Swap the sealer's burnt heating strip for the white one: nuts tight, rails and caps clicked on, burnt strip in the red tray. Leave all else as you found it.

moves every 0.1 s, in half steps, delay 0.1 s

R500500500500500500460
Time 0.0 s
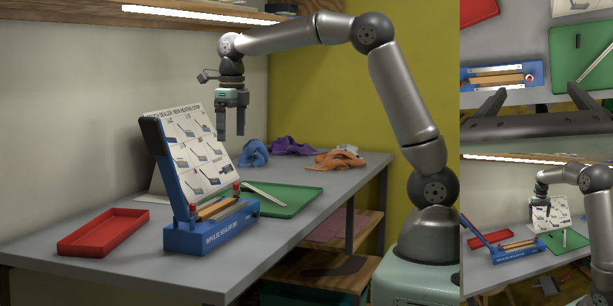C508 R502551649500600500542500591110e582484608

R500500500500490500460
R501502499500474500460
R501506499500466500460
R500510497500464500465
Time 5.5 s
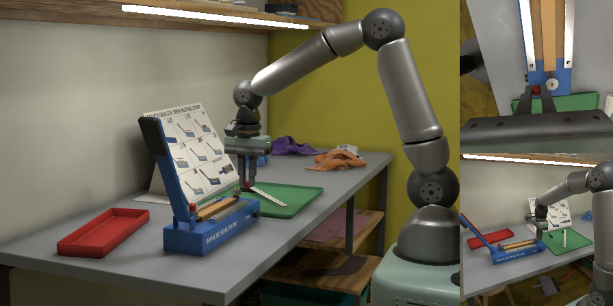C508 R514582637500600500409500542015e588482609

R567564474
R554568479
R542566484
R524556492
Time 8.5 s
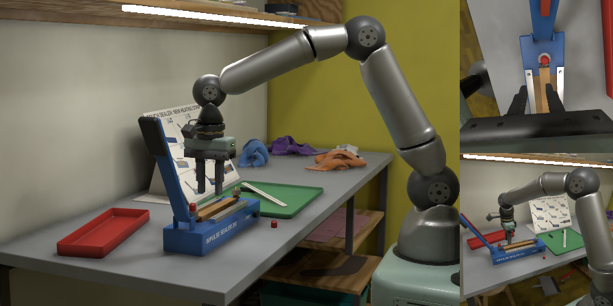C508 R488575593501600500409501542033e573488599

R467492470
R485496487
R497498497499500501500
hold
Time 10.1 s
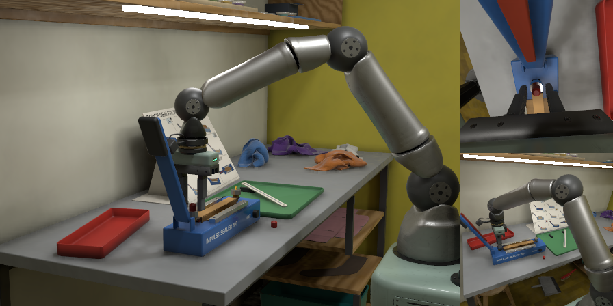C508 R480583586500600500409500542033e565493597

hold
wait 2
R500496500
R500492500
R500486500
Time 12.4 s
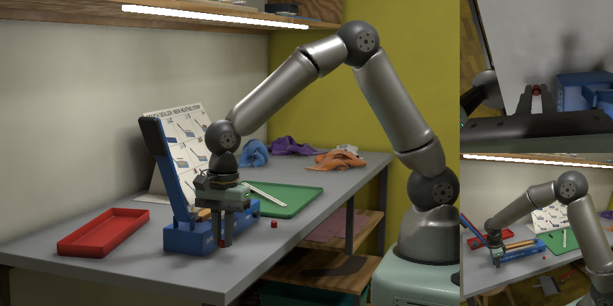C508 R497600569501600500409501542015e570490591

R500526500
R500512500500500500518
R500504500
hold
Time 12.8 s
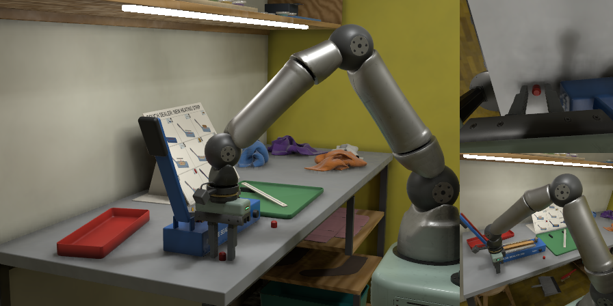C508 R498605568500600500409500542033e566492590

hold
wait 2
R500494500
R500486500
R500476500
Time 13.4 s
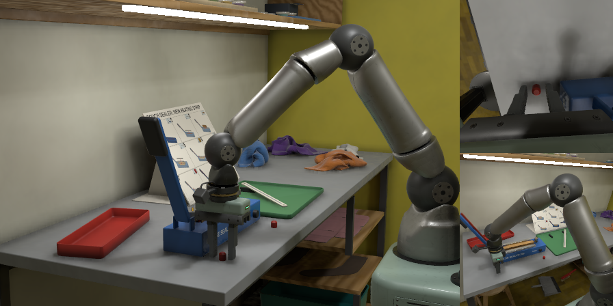C508 R497605568500600500409500542033e567492590

R501470501500502500500
R506468511500514500500
R511466524500528500500
R518464540500534500500
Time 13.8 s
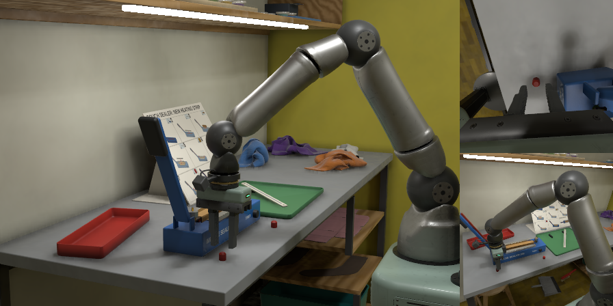C508 R498598570500600500413500549033e570490591

R520462553500534500500
R516462560500534500500
R507462561500534500500
R490458553500534500500
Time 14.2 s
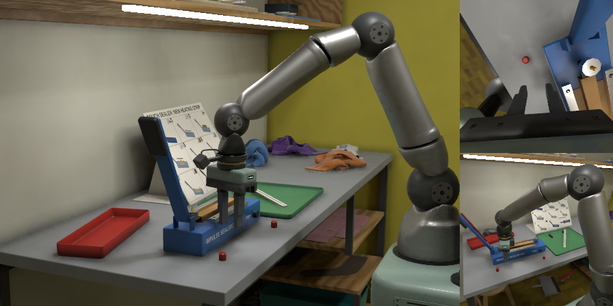C508 R502589582500600500429500570033e578485594

R473458545501534499500
R455462529501534499500
R442468510500534500500
R436474493500534500500
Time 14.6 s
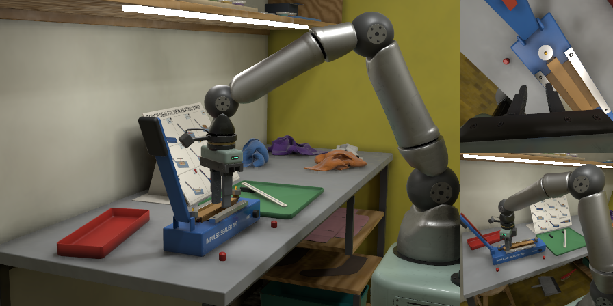C508 R495580590500600500450500587033e579485596

R438480485500534500500e455524481
R450486481500534500500
R464490483500532500500
R478496491500522500500
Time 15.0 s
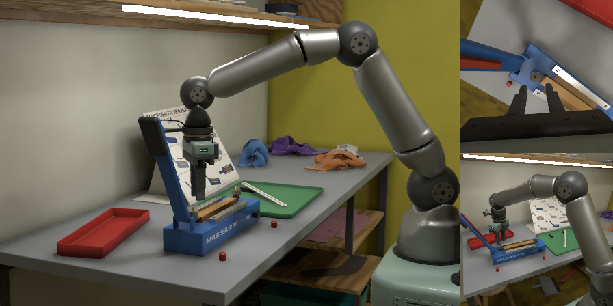C508 R482576587501600500475500597033e569490593

R490500496499510501500
hold
hold
hold
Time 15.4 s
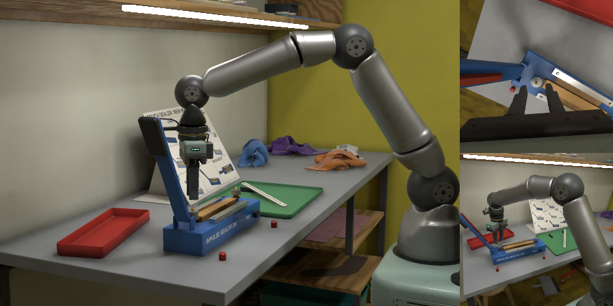C508 R480576586500600500482500598033e567491592

R500504500500516500500
R500510500500532500500
R500514500500536500500
R500514500500536500500
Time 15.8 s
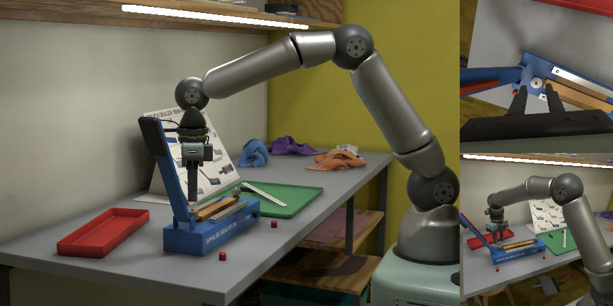C508 R480577586500600500497500600033e567492591

R500512500500536500500
R500514500500532500500
R501528499500520500500
R500540500
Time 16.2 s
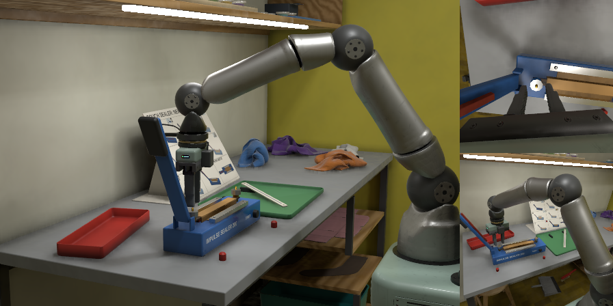C508 R480581586500600500522500597033e566492590

R499530501
R500514500500506500500
R500504500500538500500
R500502500500570500500
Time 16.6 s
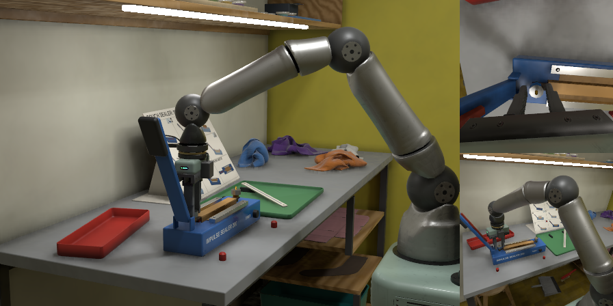C508 R480586586500600500530500595033e564493589

R500500500500584500500
R500500500500588500500
R500500500500588500500
R500500500500588500500
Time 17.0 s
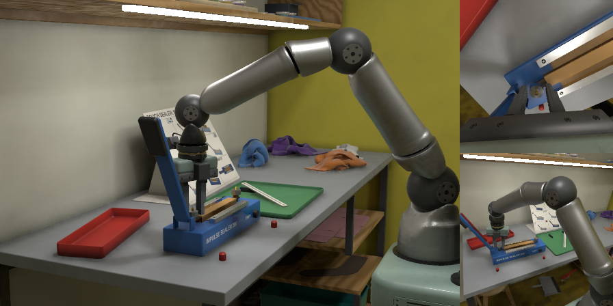C508 R480586586500600500582500558033e564494585

R500500500500588500500
R500500500500582500500
R500500500500550500500
R500500500500518500500
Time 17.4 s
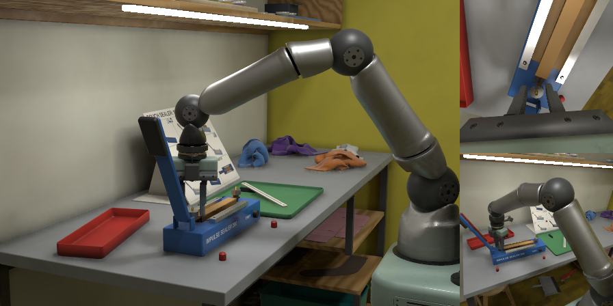C508 R480586586500600500600500499033e564495581

hold
R500500500500498500467
hold
hold
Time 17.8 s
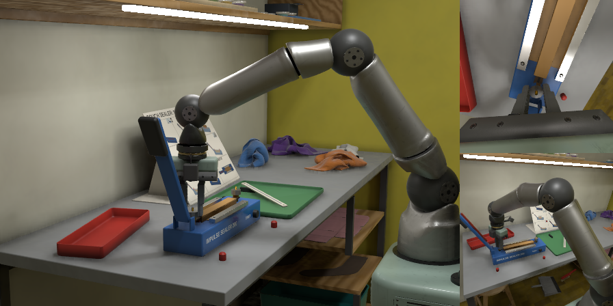C508 R480586586500600500600500496023e564495580

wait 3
R500500500500456500500
R500500500500410500500e501498514
R500500500500396500500
R500500500500396500500
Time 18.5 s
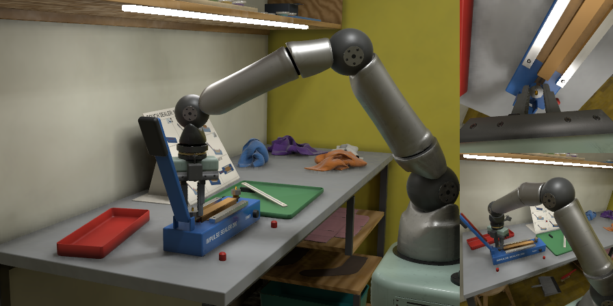C508 R480586586500600500595500530023e564494582

R500500500500396500500
R500500500500396500500
R500500500500396500500
R500500500500396500500
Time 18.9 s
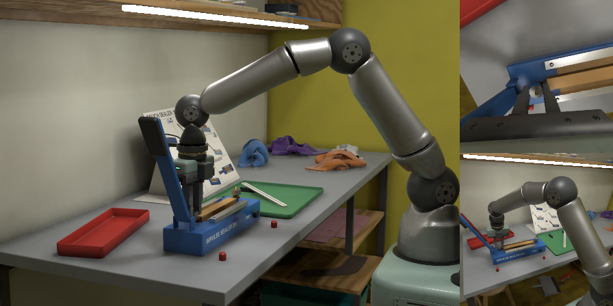C508 R480586586500600500544500590023e564494588

R500498500500394500500
R500498500500396500500
R500498500500396500500
R500498500500396500500
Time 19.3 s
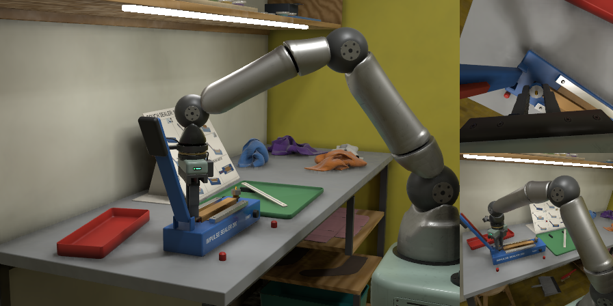C508 R480586586500600500466500594023e564493593

R500498500500396500500
R500498500500396500500
R500498500500396500500
R500498500500396500500
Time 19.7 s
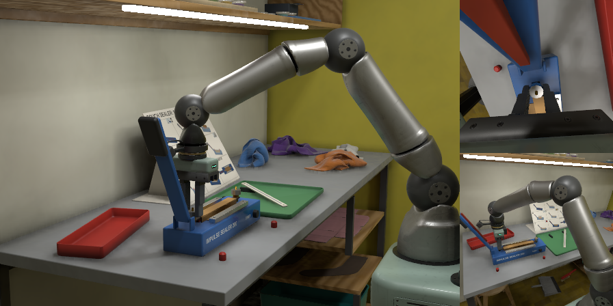C508 R480586586500600500409500541023e563494598

R500498500500396500500
R500498500500394500500e499502516
R500498500500394500500
R500498500500396500500
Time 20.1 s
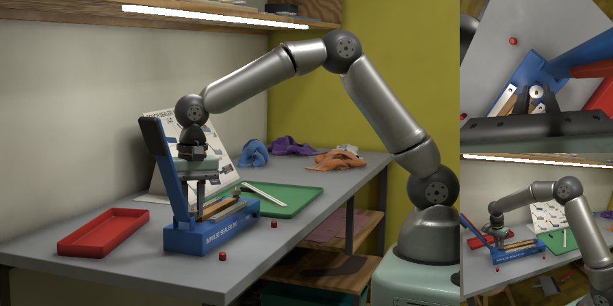C508 R480586586500600500408500461023e563494603

R500498500500396500500
R500498500500404500510
R500498500500442500500
R500500500500480500500
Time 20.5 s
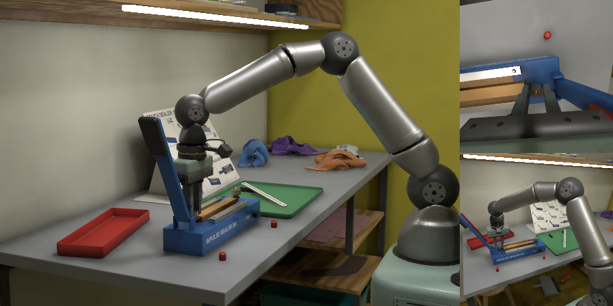C508 R480586586500600500462500408033e562495608

hold
R500500500500508500500
R501500499500546500500
R501500499500586500500
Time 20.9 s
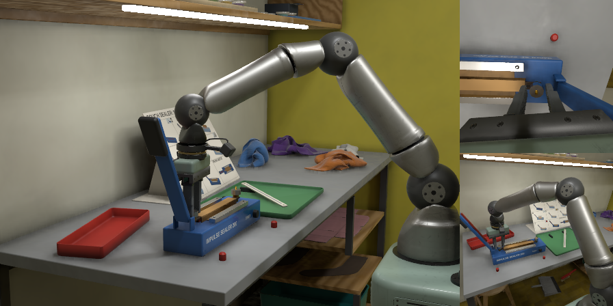C508 R480586586500600500468500405033e562496608

R500500500500602500500
R500500500500606500500
R500500500500606500500
R500500500500604500500
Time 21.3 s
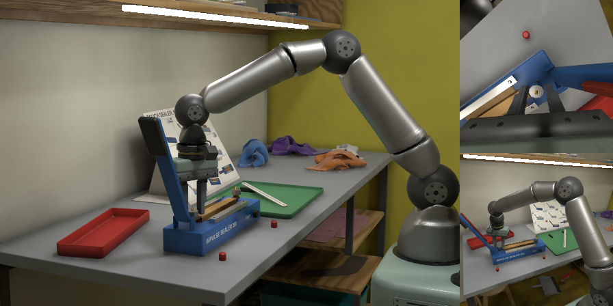C508 R480586586500600500413500451033e563494604

R500500500500606500500
R500500500500606500500
R500500500500604500500
R500500500500604500500
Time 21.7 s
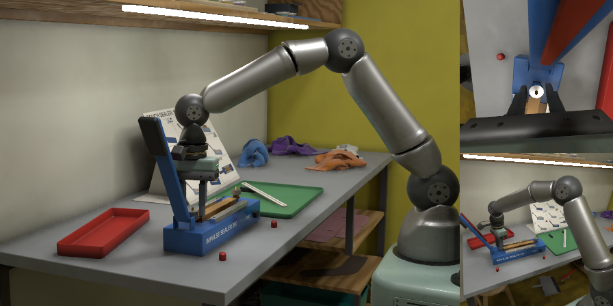C508 R480586586500600500405500530033e564494599

R500500500500606500500
R500500500500606500500
R500500500500604500500
R500500500500604500500e501500472
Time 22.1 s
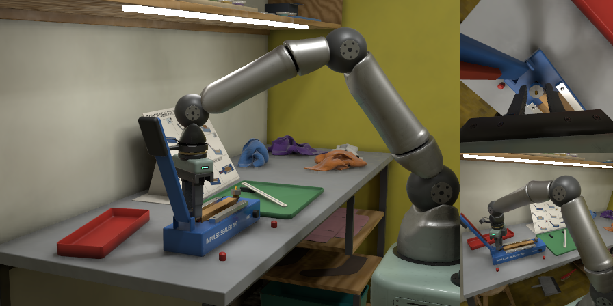C508 R480586586500600500456500590033e564493594

R500502500500606500500
R500500500500606500500
R500500500500606500500
R500500500500604500500
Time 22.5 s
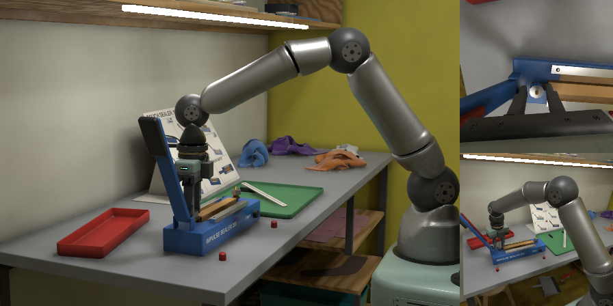C508 R480586586500600500536500593033e564494588

R500502500500604500500
R500500500500606500500
R500500500500606500500
R500500500499598501500
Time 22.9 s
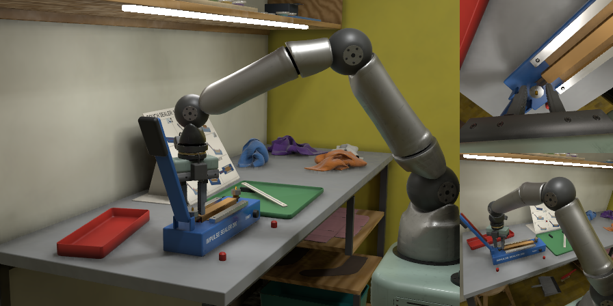C508 R480586586500600500592500538033e564494583

R500500500499560501500
hold
hold
R500500500500500500467
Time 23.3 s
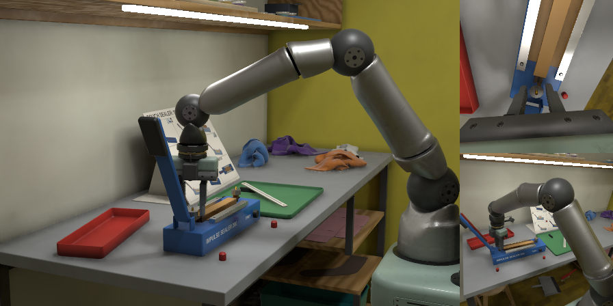C508 R480586586500600500600500492033e565495580

hold
R500500500
hold
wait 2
R500500500500454500500
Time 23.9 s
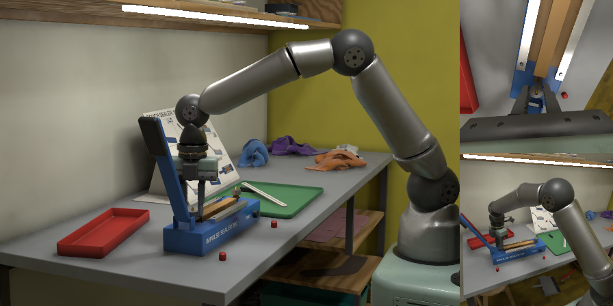C508 R480586586500600500600500492025e565495580

R500500500500408500500
R500500500500396500500
R500500500501396501500
R500500500501394501500e499498516
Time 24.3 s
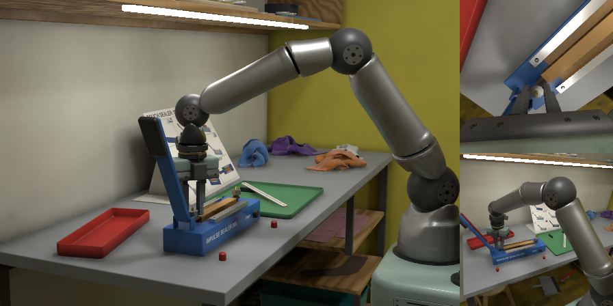C508 R480586586500600500584500554025e565494584

R500500500500394500500
R500500500500396500500
R500500500500396500500
R500500500500396500500
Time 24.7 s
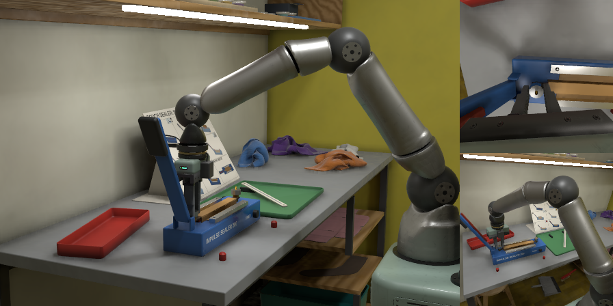C508 R480586586500600500519500598025e564494589

R500500500500394500500
R500500500501394501500
R500500500501396501500
R500500500501396501500
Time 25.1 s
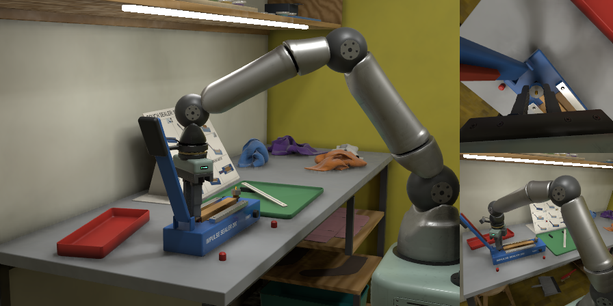C508 R480586586500600500442500581025e564493594

R500500500501394501500
R500500500501394501500
R500500500501396501500
R500500500500396500500
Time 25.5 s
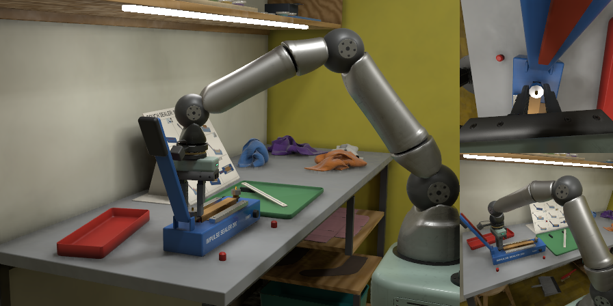C508 R480586586500600500401500513025e563494599

R500500500500394500500
R500500500500394500500
R500500500500394500500e498502517
R500498500500396500500
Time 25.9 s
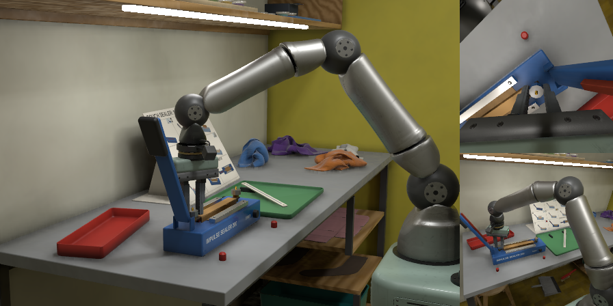C508 R480586586500600500423500437025e563495605

R500498500500404500510
R500498500500440500508
hold
R500502500500498500500
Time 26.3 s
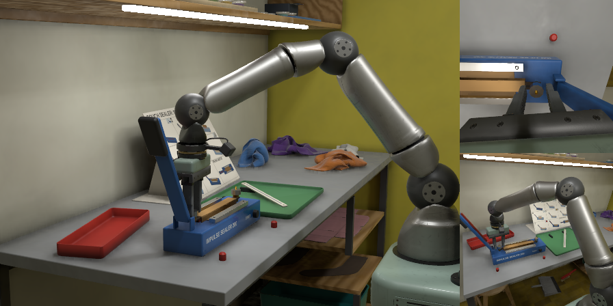C508 R480586586500600500469500405033e562495608

R500502500500508500500
R500500500500544500500
R500500500500584500500
R500500500500602500500
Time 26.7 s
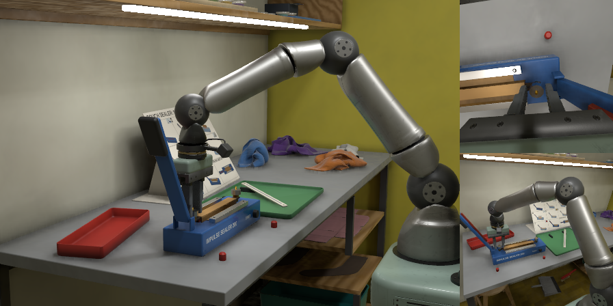C508 R480586586500600500447500415033e562495607

R500500500500604500500
R500500500500604500500
R500500500500604500500
R500500500500604500500
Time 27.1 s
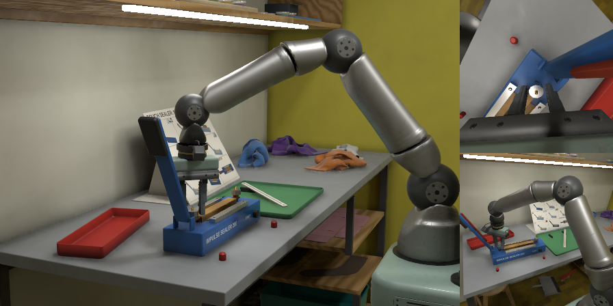C508 R480586586500600500402500479033e563494602

R501500499500604500500
R500500500500604500500
R500500500500604500500
R500500500500604500500
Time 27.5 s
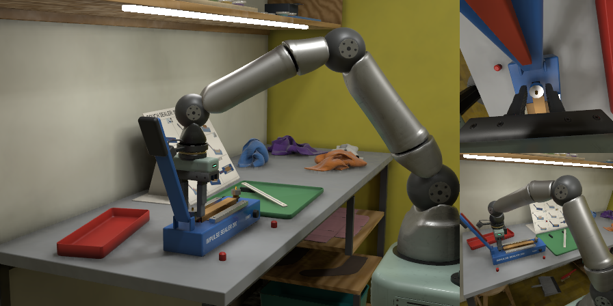C508 R480586586500600500417500556033e564493597

R500500500500604500500
R500500500500604500500
R500500500500604500500
R500500500500604500500e501502472
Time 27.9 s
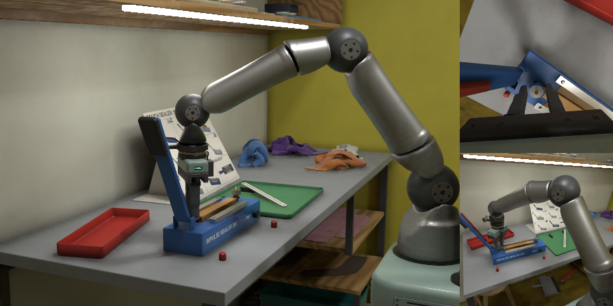C508 R480586586500600500483500599033e564493593

R500500500500604500500
R500500500500604500500
R500500500500604500500
R500500500500604500500
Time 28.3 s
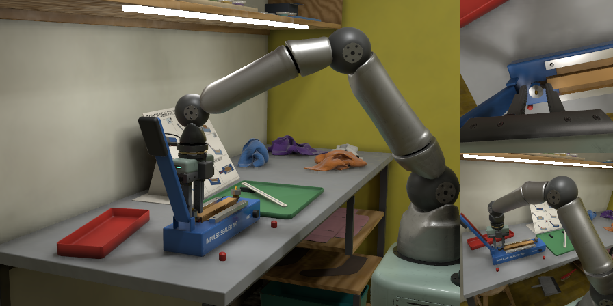C508 R480586586500600500560500580033e565494587

R500500500500604500500
R500500500500604500500
R500500500500598500500
R500500500499560501500
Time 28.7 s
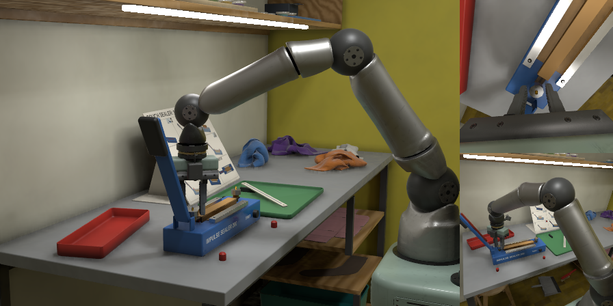C508 R480586586500600500599500513033e565494582

hold
R500500503500502500500
R500500500500500500467
R500500500
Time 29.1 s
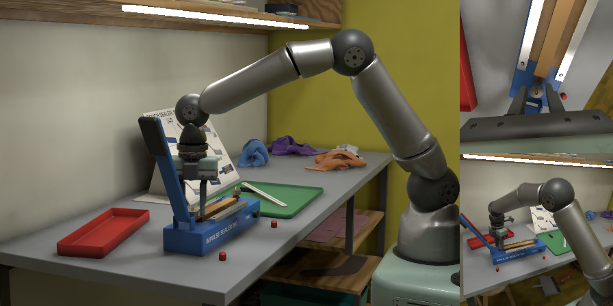C508 R480586586500600500600500495033e565495580

hold
hold
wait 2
R500500500500454500500
R500500500500410500500
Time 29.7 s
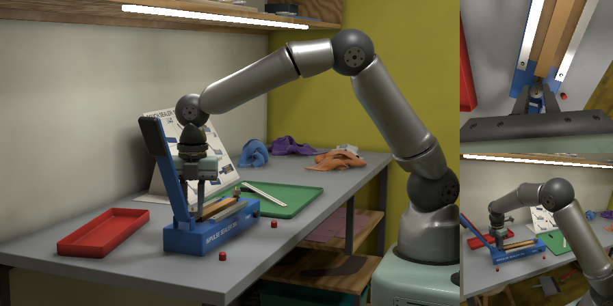C508 R480586586500600500600500500023e565495580

R500500500500398500500
R500500500500396500500
R500500500501394501500
R500500500501396501500e499498516
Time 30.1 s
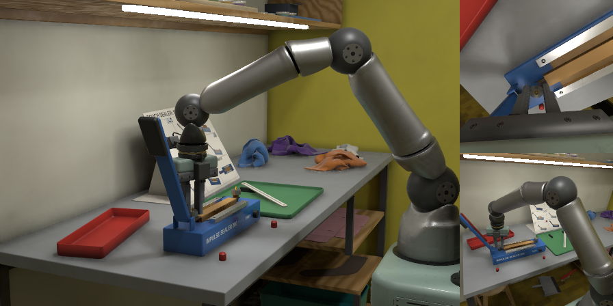C508 R480586586500600500570500572023e565494586

R500500500500396500500
R500500500500396500500
R500500500500396500500
R500500500500396500500
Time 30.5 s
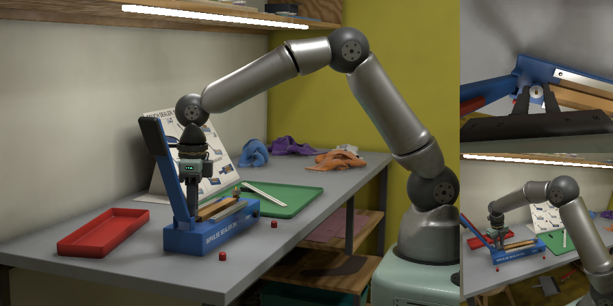C508 R480586586500600500496500600023e564493590

R500500500500396500500
R500500500500396500500
R500500500500396500500
R500500500501394501500
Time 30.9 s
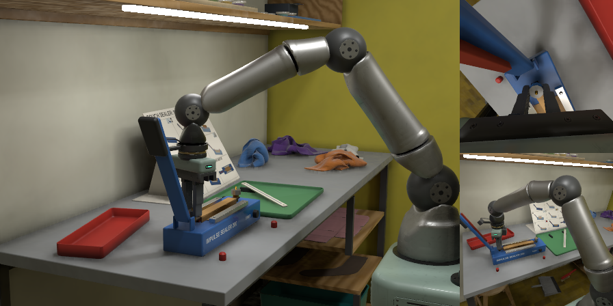C508 R480586586500600500425500567023e564493595

R500500500501394501500
R500500500500396500500
R500500500500396500500
R500500500500396500500
